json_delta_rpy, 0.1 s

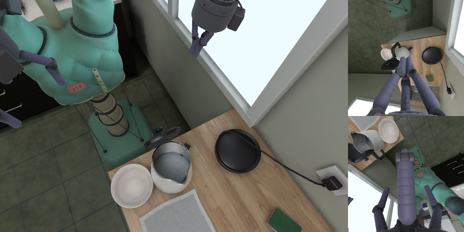R 492 -55 491, 0 0 -100, 0 -100 0, 102. L 478 311 414, -8 -20 -98, -27 95 -18, 2. Camera 788 79 802, -39 22 -89, 47 88 1

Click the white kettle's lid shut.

{"left": {"position": {"x": 6.6, "y": -11.5, "z": -10.2}, "rotation": {"roll": -2.3, "pitch": 1.4, "yaw": 3.1}, "grip": 0.00}}
